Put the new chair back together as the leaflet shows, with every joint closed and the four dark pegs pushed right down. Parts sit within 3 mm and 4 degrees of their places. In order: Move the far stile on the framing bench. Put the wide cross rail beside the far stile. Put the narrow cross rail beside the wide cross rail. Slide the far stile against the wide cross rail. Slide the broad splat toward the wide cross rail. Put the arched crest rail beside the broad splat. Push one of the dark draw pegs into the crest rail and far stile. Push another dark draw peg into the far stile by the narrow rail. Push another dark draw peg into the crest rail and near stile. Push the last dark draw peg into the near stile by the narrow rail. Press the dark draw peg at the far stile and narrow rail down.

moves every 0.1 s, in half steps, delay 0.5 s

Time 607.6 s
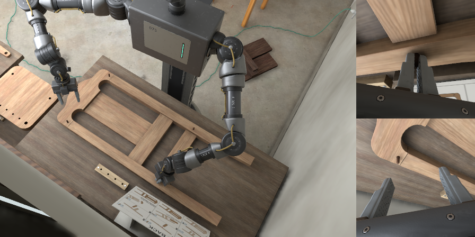C565 R386846428507594466598500522070e356756502 L501876338470594484547500412007e577784359

L500450500500500500540
L512420503500500500540
L528402510500500500530
L553398515e563434491
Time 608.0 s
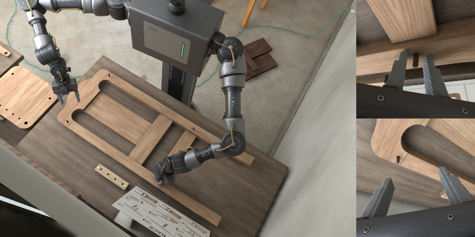C565 R386846428507594466598500522070e356756502 L501876338470594484547500412026e576784359

L568406519
L570424520
L555442518
L535466511
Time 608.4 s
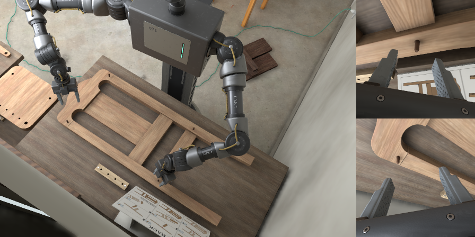C565 R386846428507594466598500522070e356756502 L503863338470594484547500412069e581777357

hold
L502498501
hold
hold
